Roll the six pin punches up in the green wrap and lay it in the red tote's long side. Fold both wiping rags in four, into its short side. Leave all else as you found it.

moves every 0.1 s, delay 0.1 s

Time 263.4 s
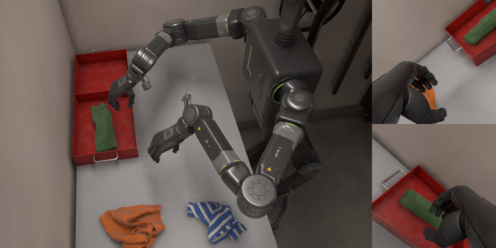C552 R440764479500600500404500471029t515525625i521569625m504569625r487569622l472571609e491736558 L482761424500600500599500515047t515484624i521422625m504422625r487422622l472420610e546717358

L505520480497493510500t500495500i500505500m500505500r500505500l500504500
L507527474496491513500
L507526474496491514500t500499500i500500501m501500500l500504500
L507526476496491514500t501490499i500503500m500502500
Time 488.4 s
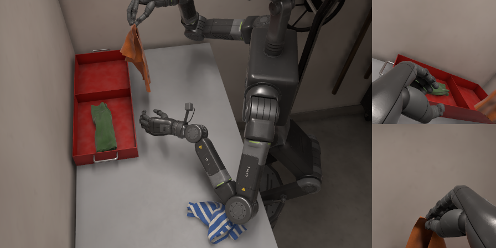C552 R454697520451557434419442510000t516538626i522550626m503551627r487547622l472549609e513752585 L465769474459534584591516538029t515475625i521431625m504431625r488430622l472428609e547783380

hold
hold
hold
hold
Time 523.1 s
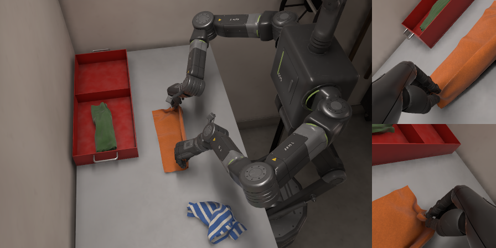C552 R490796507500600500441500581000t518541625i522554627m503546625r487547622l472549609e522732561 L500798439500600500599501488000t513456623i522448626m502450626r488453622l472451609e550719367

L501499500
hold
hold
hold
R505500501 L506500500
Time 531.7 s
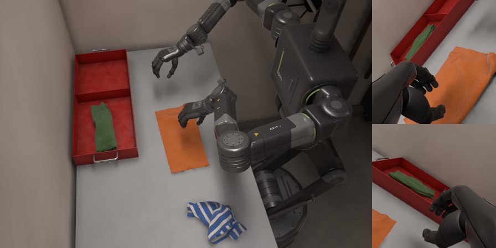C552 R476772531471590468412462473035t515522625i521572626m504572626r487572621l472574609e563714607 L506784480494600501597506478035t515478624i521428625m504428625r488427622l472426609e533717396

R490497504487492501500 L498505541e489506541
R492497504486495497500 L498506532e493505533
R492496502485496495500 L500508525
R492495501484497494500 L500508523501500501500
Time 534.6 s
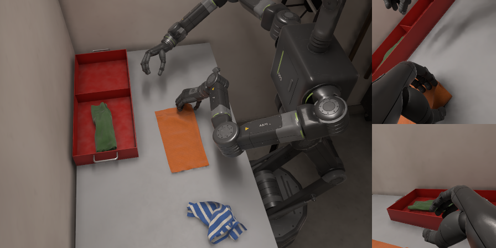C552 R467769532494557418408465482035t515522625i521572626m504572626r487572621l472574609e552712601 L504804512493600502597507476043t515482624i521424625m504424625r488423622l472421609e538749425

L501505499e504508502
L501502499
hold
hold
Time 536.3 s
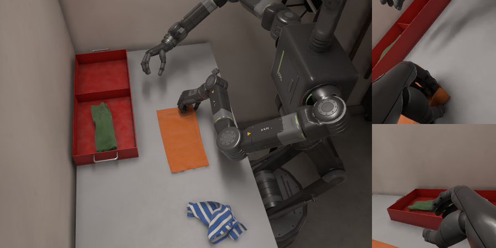C552 R467769532494557418408465482035t515522625i521572626m504572626r487572621l472574609e552712601 L504805512495600502597505476023t514477625i521438625m504440625r488443622l472439609e541754425

Lt501492500i500505500m500505500r500506500l500506500
Lt501491500i500505500m500505500r500506500l500506500
L499502499499499500500t500491499i500506500m500505500r500506499l500506500
Lt500490499i500506500m500505500l500506500
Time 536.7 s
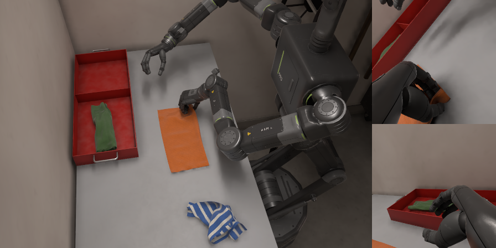C552 R467769532494557418408465482035t515522625i521572626m504572626r487572621l472574609e552712601 L504805512495600502597505476012t515472625i521444626m504446625r488450622l472446610e541754426

Lt500491499i500506499m500505500
Lt500493500i500507499m500505500
Lt500494500
Lt501491498m501503499
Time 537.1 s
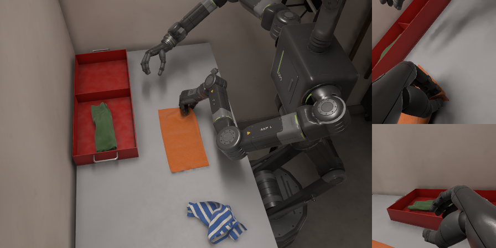C552 R466769532494557418408465482035t515522625i521572626m504572626r487572621l472574609e552712601 L503805512495600501597505476001t515465625i521449625m504450626r488453621l472451610e541754426

L502502498t502474490i498513495m501508496
Lt505460479i497521490m501512493
L501499498t505457475i498525487m501514492
L500493496
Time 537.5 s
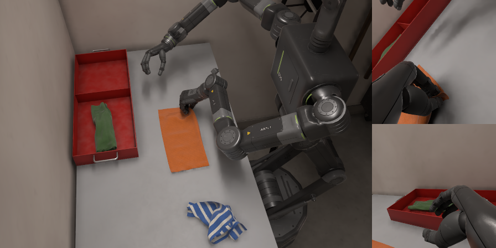C552 R467769532494557418408465482035t515522625i521572626m504572626r487572621l472574609e552712601 L503805512495600501597505476000t516463625i521449626m507451626r488453621l472451609e541754426

L498488496m498513493
L497484495
L498484495
L498484496
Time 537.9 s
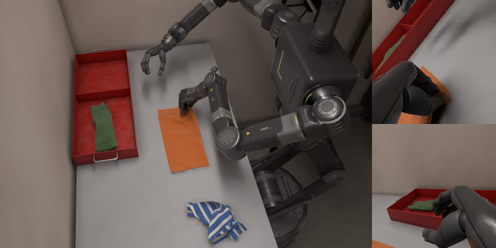C552 R466769532494557418408465482035t515522625i521572626m504572626r487572621l472574609e552712601 L502800510495600501597505476000t516462625i521449626m504453625r488453621l472451609e540752424

L498484496
L498484496
L498484496
L498484496
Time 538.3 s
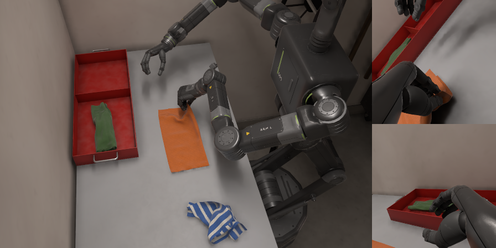C552 R466769532494557418408465482035t515522625i521572626m504572626r487572621l472574609e552712601 L501794509495600501597505476000t516462625i521449626m504453625r488453621l472451609e538750423

L499487496
hold
hold
hold
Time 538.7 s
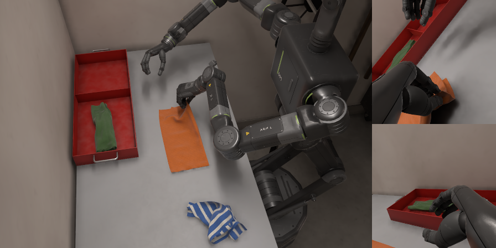C552 R467769532494557418408465482035t515522625i521572626m504572626r487572621l472574609e552712601 L500791508495600501597505476000t516462625i521449626m504453625r488453621l472451609e537748422

hold
R501499497498499498500t500499500i500501500m500501500r500501500l500501500 L497488494501500501500e496492496
R502499495497499496500 L494477490501500502500e493485491
R502498494496499495500e498503498 L491470486501499503500e489475488
R502498494496499496500e499505499 L493472487500499503500e490474490
R502499494497499496500 L492471487500499503500e492477491
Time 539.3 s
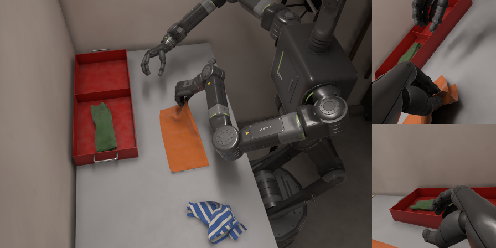C552 R467769530498554416406469483036t515521625i521572626m504573626r487572621l472574609e551713600 L497783504492600502597508477000t516462625i521449626m504453625r488453621l472451609e534740418

R503498494497499495500 L493471488501499502500e495484491
R503499493496499495500 L493471486501499502500e496485490
R503499492496499495500 L493472486501499503500
R503498491496499496500 L493471486500499503500
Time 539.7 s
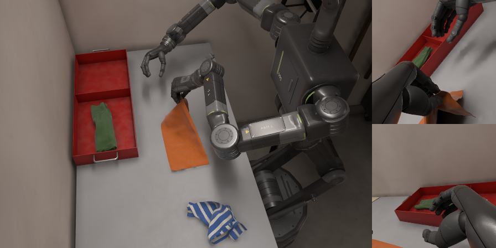C552 R467769528503549413405475483036t515521625i521572626m504573626r487572621l472574609e549713599 L494772500489599503597512479000t516462625i521449626m504453625r488453621l472451609e532734413

R504498492497498496500 L493472485500498503500
R504499493497498496500 L494472485500498504500t505459476
R503499493497498496500 L494472485501498504500
R503498492497498496500 L494473484501497504500
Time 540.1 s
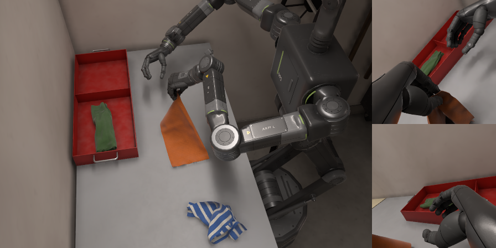C552 R469769525507545411404479482036t515521625i521572626m504573626r487572621l472574609e548713598 L490761494484599503597517481000t516462625i521449626m504453625r488453621l472451609e532729409

R504498492497498496500 L495473484501497504500
R504498492497498496500 L495473484500498504500
R505499492497498496500 L495472484500498504500e500485489
R505499491497497496500e497505497 L495473483500498504500e500483489
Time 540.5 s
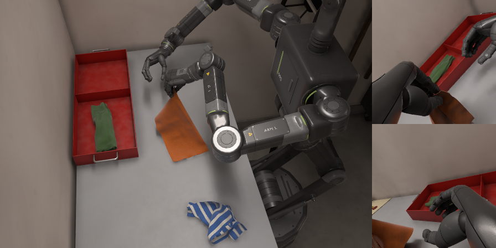C552 R470768522513540409403484480036t515521625i521572626m504573626r487572621l472574609e546713597 L487750488478598503596522484000t516462625i521449626m504453625r488453621l472451609e531724404

R505499491497497496500e498507498 L495472484501498504500
R504499491497498496500e498505498 L495472484501497503500
R504498491497498496500 L495473484500497503500
R504498490497498496500 L495473483500498504500
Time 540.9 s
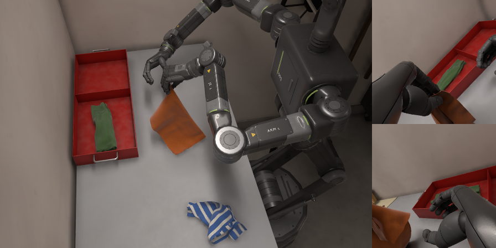C552 R471768519518535408403489477036t515521625i521572626m504573626r487572621l472574609e545715596 L484739482474596503596527488000t516462625i521448626m504453625r488453621l472451609e532718400

R504498491497498497500 L495474484500498504500
R503498494498499498500 L497483490
R502499498499499499500
L501498499
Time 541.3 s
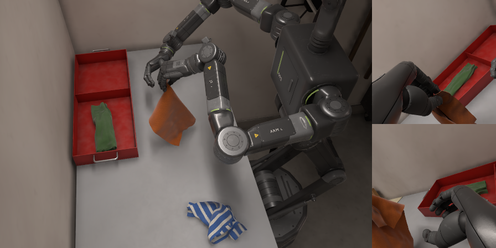C552 R472768516521531407403492475036t515521625i521572626m504573626r487572621l472574609e544715595 L482731477470595503595530490000t516462625i521448626m504453625r488453621l472451609e532715397

hold
hold
R502498498
hold
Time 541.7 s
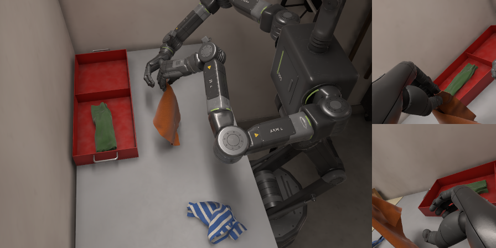C552 R472768516522531407404492475036t515521625i521572626m504573626r487572621l472574609e543715595 L482731477470595503595530490000t516462625i521448626m504453625r488453621l472451609e532715397

R501498499
hold
hold
hold
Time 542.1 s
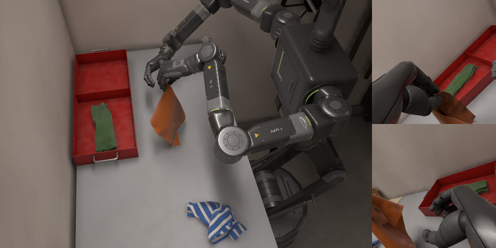C552 R472768516522531407404492475036t515521625i521572626m504573626r487572621l472574609e543715595 L482731477470595503595530490000t516462625i521448626m504453625r488453621l472451609e532715397

hold
hold
hold
hold
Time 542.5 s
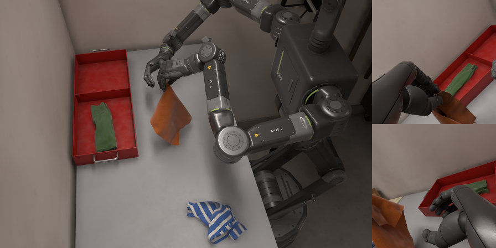C552 R472768516522531407404492475036t515521625i521572626m504573626r487572621l472574609e543715595 L482731477470595503595530490000t516462625i521448626m504453625r488453621l472451609e532715397

hold
hold
hold
hold
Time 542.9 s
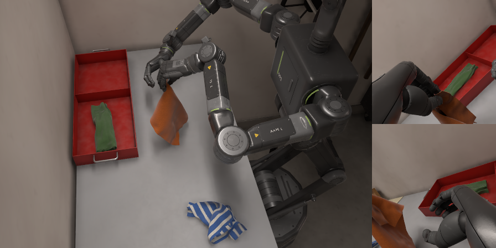C552 R472768516522531407404492475036t515521625i521572626m504573626r487572621l472574609e543715595 L482731477470595503595530490000t516462625i521448626m504453625r488453621l472451609e532715397

hold
hold
hold
hold
hold
